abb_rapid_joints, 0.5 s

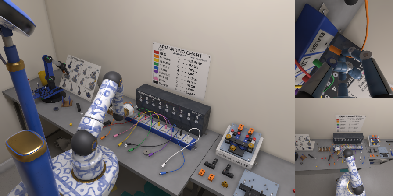R joints -18 56 7 110 4 -54 -8, 656 252 893, 87 33 -38, 35 14 93, 14, tips 0 28 101, 8 -2 142, -8 -1 142. Torso joints 575. Base. Camera -372 -681 1841, 67 52 -53, 62 -79 1
MoveAbsJ [-18.2,56.5,7.0,109.5,4.4,-54.0,-7.8], vmax, fine, tool0;
g_MoveTo 14.2;
Set_thumb [0.0,28.3,101.2];
Set_index [8.1,-2.4,141.6];
Set_middle [-8.4,-1.5,141.8];
Set_torso [575.4];
Set_base [0.0,0.0,0.0];

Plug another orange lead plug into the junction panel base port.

MoveAbsJ [-14.8,62.3,8.6,109.4,-2.1,-65.3,-1.6], vmax, fine, tool0;
g_MoveTo 15.1;
Set_thumb [0.0,28.2,101.9];
Set_index [-7.8,-3.8,133.2];
Set_middle [8.3,-3.3,132.0];
Set_base [0.0,-0.1,0.0];
